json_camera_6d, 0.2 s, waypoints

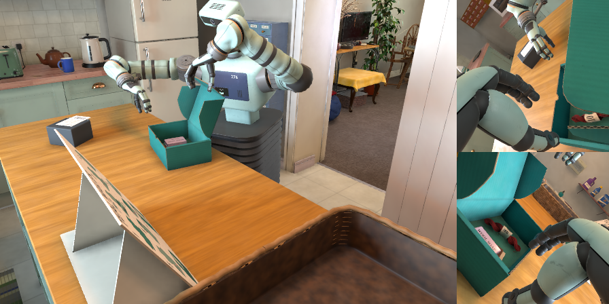R -315 -158 1291, 25 94 24, 60 4 -80, 62, tips 13 2 105, 18 76 105, 3 76 105. L -85 -205 1078, -9 90 43, 91 24 -33, 44, tips 13 -11 105, 18 -67 105, 4 -68 105. Base. Camera 522, -1 -91 -41
{"right": {"position": [-0.315, -0.158, 1.291], "rotation": [0.756, -0.343, 0.558, 0.605, 0.039, -0.795], "gripper": 0.062, "thumb": [0.013, 0.002, 0.105], "index": [0.018, 0.076, 0.105], "middle": [0.003, 0.076, 0.105]}, "left": {"position": [-0.085, -0.205, 1.078], "rotation": [0.399, -0.361, 0.843, 0.913, 0.242, -0.329], "gripper": 0.044, "thumb": [0.013, -0.011, 0.105], "index": [0.018, -0.067, 0.105], "middle": [0.004, -0.068, 0.105]}, "base": [0.000, 0.000, 0.000]}

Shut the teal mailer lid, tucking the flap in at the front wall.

{"right": {"position": [-0.313, -0.157, 1.290], "rotation": [0.756, -0.342, 0.558, 0.606, 0.043, -0.794], "gripper": 0.062, "thumb": [0.013, 0.001, 0.105], "index": [0.018, 0.076, 0.105], "middle": [0.003, 0.076, 0.105]}, "left": {"position": [-0.083, -0.203, 1.076], "rotation": [0.409, -0.357, 0.839, 0.908, 0.245, -0.339], "gripper": 0.044, "thumb": [0.013, -0.011, 0.105], "index": [0.018, -0.067, 0.105], "middle": [0.004, -0.068, 0.105]}, "base": [0.003, 0.026, -0.049]}
